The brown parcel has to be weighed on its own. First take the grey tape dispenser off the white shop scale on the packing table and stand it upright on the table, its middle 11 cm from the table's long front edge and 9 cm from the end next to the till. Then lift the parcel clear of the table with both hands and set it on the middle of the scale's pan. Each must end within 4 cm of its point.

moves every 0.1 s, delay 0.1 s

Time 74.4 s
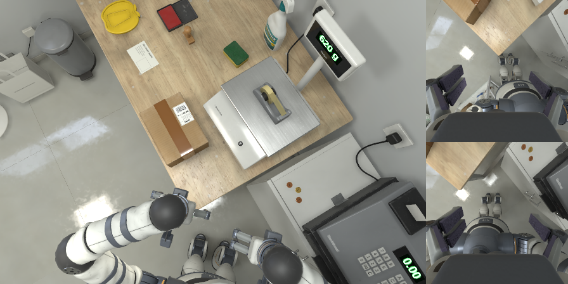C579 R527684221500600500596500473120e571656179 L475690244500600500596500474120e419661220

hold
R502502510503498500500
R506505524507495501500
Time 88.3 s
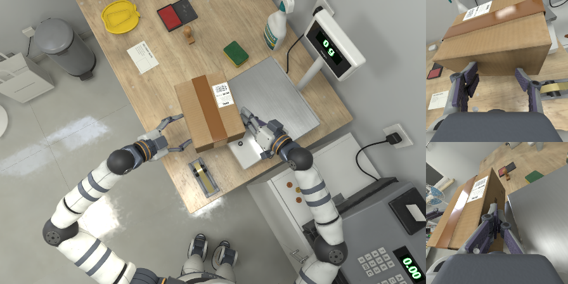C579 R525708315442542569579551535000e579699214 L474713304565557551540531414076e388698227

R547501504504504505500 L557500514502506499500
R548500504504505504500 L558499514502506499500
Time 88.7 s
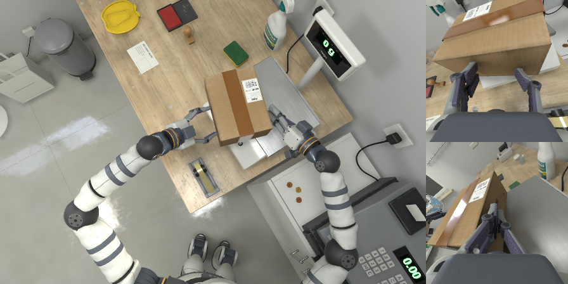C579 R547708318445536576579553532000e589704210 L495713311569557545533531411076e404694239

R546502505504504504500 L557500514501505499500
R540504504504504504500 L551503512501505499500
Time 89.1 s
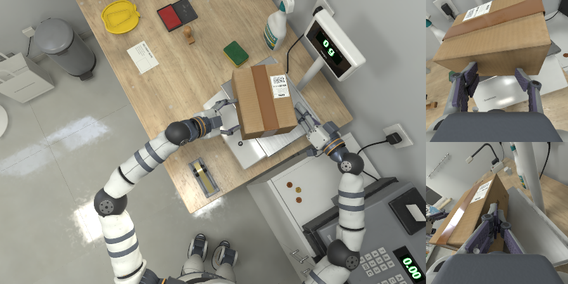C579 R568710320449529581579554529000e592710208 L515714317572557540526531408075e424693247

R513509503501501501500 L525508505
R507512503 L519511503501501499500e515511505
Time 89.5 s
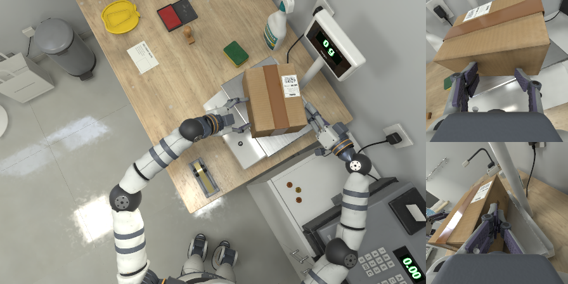C579 R576714321451528583579554528000e592712209 L523718319572557539525532408075e433696250

R495504501
hold
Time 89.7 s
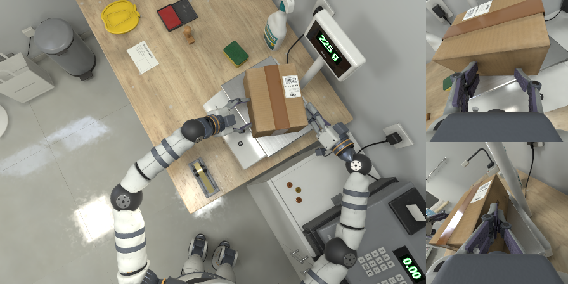C579 R577715321451528583579554528000e592713209 L524719319572557540525532409075e434697250

hold
R499501500 L500500499
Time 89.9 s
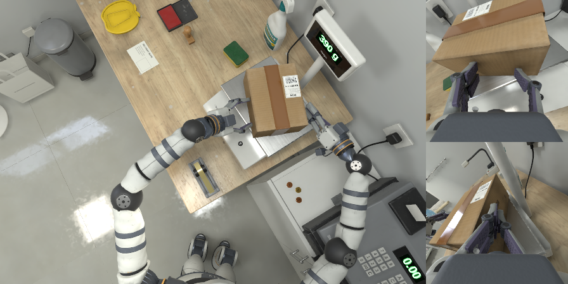C579 R577715321452528583579554528000e592713209 L524719319572556540525532409075e434697250

R505499497 L495499498
R512495488 L487492495
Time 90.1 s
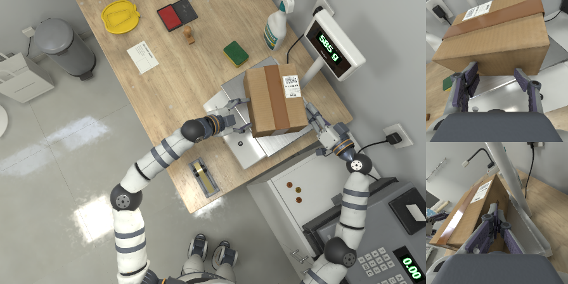C579 R577715321451528583579555529000e592713209 L524719319573556540525532409074e434697250

R518488478 L479484490500500499540
R516481466 L473478485500500499540
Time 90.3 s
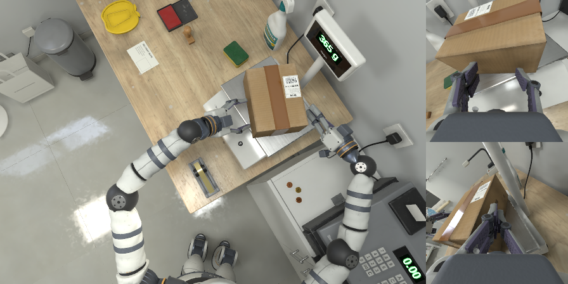C579 R580713319451528582579555529000e593713208 L520717318573556540525532409075e431697250

R512477460500500500540 L469476483500500500540
R510476459500500500540e528496463 L469476484500501501540
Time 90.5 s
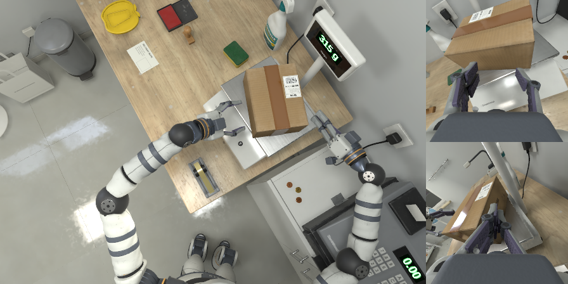C579 R583709311451527583579555528000e600712202 L515713315573555540526532409075e425694248

R508479463500499501540 L473478485499501501540
R506483470500499501540 L478483488499501500533
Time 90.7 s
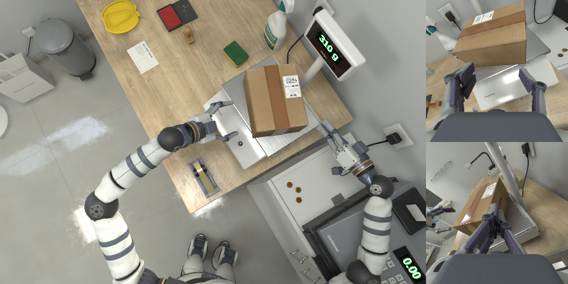C579 R585704303452527583579555528000e606711193 L509708311573555540525533409098e419692245

R504486477499499500540 L483486491
R502492487499499500540 L490492495
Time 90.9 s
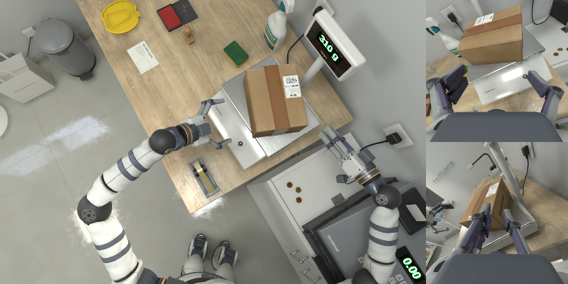C579 R587701297451527583579555528038e610710188 L504704309573555540525532409115e414691243

R501497496500499500540
R500500500500499500540
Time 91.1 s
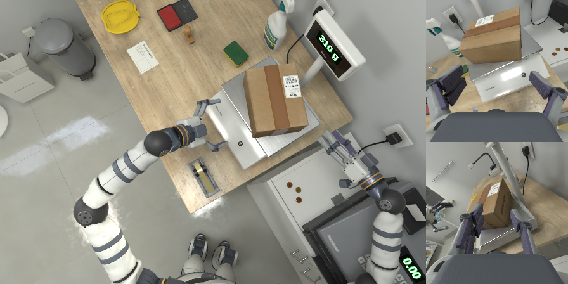C579 R587700295451528583579555528066e611709185 L503703308573555540525532409120e412690242

R500499500500499500540
R499499500500500500525
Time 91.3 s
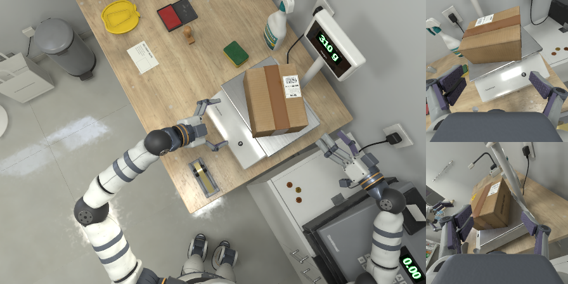C579 R587700295451528582579555529098e611709185 L503703308573556539525532409120e412690242

R500500500500500500500
hold
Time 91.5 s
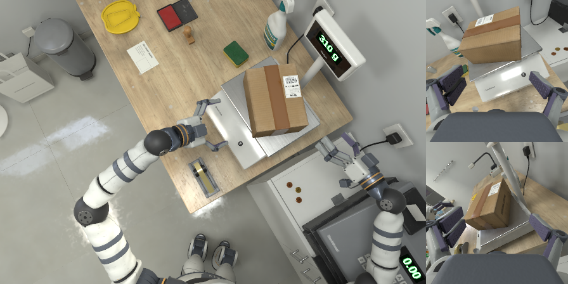C579 R587700295451528582579555529120e611709185 L503703308573556539525532409120e412690242

hold
hold
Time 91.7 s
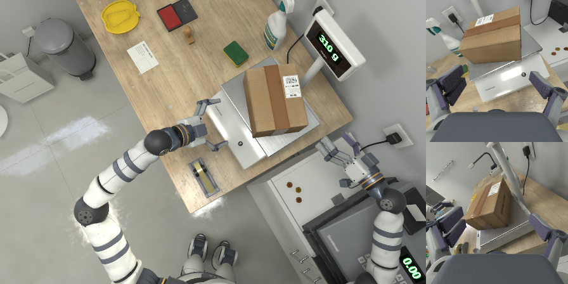C579 R587700295451528582579555529120e611709185 L503703308573556539525532409120e412690242

hold
hold
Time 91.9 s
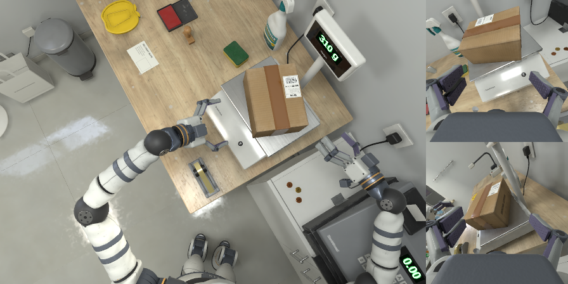C579 R587700295451528582578555529120e611709185 L503703308573556539525532409120e412690242

hold
hold
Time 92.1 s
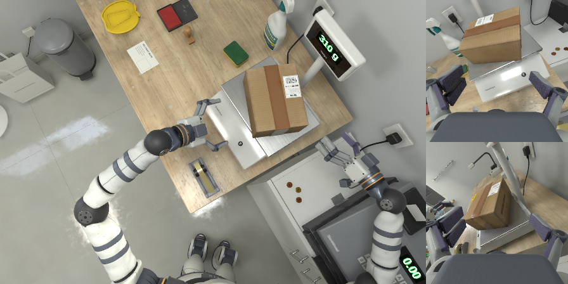C579 R587700295451528582578555529120e611709185 L503703308573556539525532409120e412690242

hold
hold
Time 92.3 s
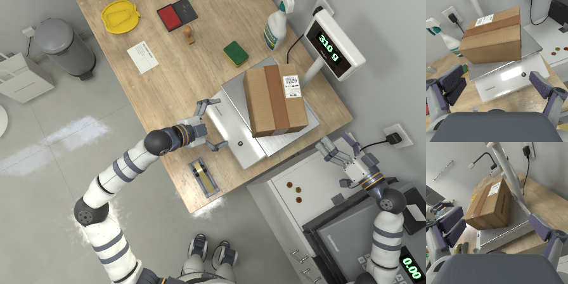C579 R587700295451528582578555529120e611709185 L503703308573556539525532409120e412690242

done
